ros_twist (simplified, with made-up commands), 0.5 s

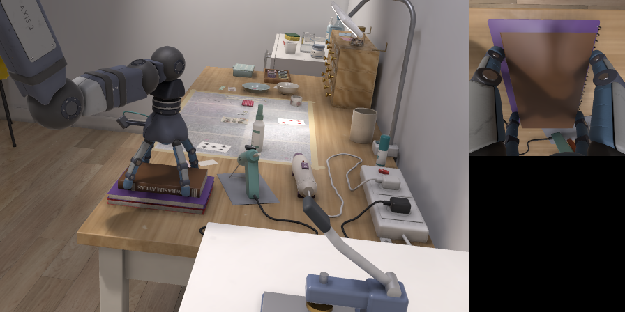R 389 24 796, 0 1 -100, 99 -15 0, 150, tips 0 -91 145, 88 4 146, 6 86 147, -88 -4 146. Base. Camera -345 -797 1281, 71 60 -36, 67 -74 7

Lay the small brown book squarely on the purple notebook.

twist: {linear: {x: -0.011, y: 0.003, z: 0.073}, angular: {x: 0.00, y: -0.18, z: 0.00}}
gripper: {position: 0.150}
thumb: {thumb_x: 0.000, thumb_y: -0.022, thumb_z: -0.016}
index: {index_x: 0.030, index_y: -0.006, index_z: -0.020}
middle: {middle_x: -0.009, middle_y: 0.032, middle_z: -0.020}
ring: {ring_x: -0.028, ring_y: 0.006, ring_z: -0.020}
cmd_vel: {linear: {x: 0.000, y: 0.000}, angular: {z: 0.000}}
